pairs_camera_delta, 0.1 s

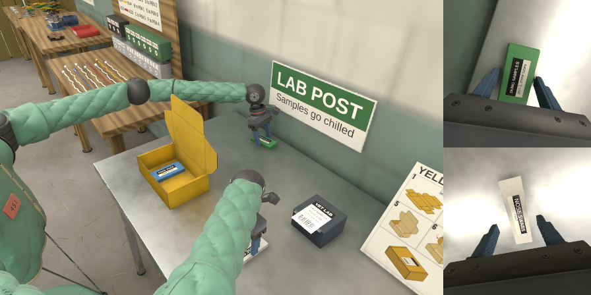R 64 264 867, 1 81 59, 63 45 -64, 71. L 185 -36 1358, 22 89 40, -69 43 -58, 66. Base. Camera 787, -1 -81 -59

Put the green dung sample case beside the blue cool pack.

R: position x=+0 y=+0 z=+0 | L: position x=-1 y=-1 z=+0 grip=-3 | base forward=+0 left=+0 turn_left=+0.0
